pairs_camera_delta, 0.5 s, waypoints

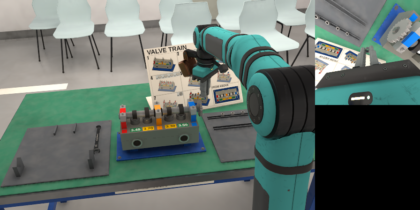R 184 -47 1122, 5 84 53, -64 44 -63, 12. Camera 1500, -5 -85 -53

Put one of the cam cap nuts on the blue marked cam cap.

position x=-30 y=-10 z=-38 rotation rx=-3.3 ry=-52.9 rz=-33.0 grip=-12
